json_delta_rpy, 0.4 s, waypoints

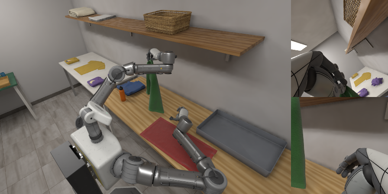R 641 -106 287, 22 61 -76, 90 18 41, 58, tips 13 14 134, 25 87 136, 7 88 135, -11 88 132. L 707 190 645, 12 66 -74, -13 -73 -67, 0, tips 19 -50 132, 27 -61 136, 6 -61 135, -11 -54 132. Base. Camera -118 -634 1131, 53 61 -58, 70 -70 -9

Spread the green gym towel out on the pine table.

{"right": {"position": {"x": -9.8, "y": 28.6, "z": 13.9}, "rotation": {"roll": 11.1, "pitch": 5.9, "yaw": -10.1}, "grip": 0.52, "thumb": {"thumb_x": 0.1, "thumb_y": 1.5, "thumb_z": 0.0}, "index": {"index_x": 1.0, "index_y": -0.2, "index_z": 0.0}, "middle": {"middle_x": 0.3, "middle_y": -0.8, "middle_z": -0.2}, "ring": {"ring_x": 0.0, "ring_y": -1.0, "ring_z": 0.0}}, "left": {"position": {"x": 0.1, "y": 0.8, "z": -3.4}, "rotation": {"roll": 0.1, "pitch": 0.0, "yaw": -0.5}, "thumb": {"thumb_x": 2.0, "thumb_y": -23.8, "thumb_z": -13.0}, "index": {"index_x": -5.0, "index_y": 19.1, "index_z": -8.3}, "middle": {"middle_x": -0.2, "middle_y": 9.7, "middle_z": -4.8}, "ring": {"ring_x": 0.0, "ring_y": 0.1, "ring_z": 0.0}}, "base": {"forward": 0.0, "left": -0.1, "turn_left": 0.0}}
